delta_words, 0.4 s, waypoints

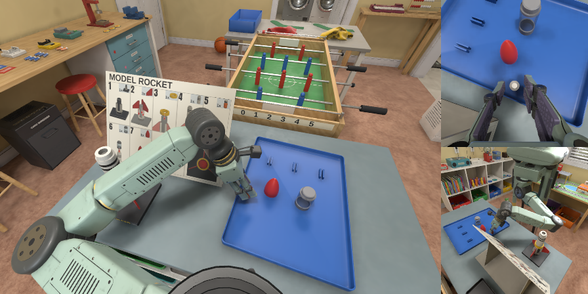R 74 493 331, 44 90 2, 4 0 -100, 36. Base. Head 3 45. Camera 549, 0 71 71, 100 0 0

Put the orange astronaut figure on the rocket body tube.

R right 4 down 8 tipaway 0 E499500
